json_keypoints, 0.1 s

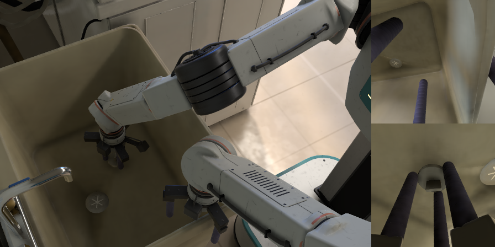R 573 -428 46, 1 0 -100, 0 100 0, 46. L 506 -92 266, 0 0 -100, 0 100 0, 116. Camera 765 198 1215, -31 -45 -83, -87 49 5
{"right": {"points": [572.0, -427.9, 166.2, 572.8, -460.8, 46.2, 572.9, -395.1, 46.2]}, "left": {"points": [505.8, -92.5, 385.6, 505.6, -24.2, 265.7, 505.5, -160.2, 265.4]}}

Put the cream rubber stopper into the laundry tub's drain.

{"right": {"points": [608.6, -399.6, 172.8, 609.1, -429.8, 52.8, 609.2, -369.5, 52.8]}, "left": {"points": [505.8, -92.1, 385.4, 505.8, -23.9, 265.5, 505.7, -159.9, 265.4]}}
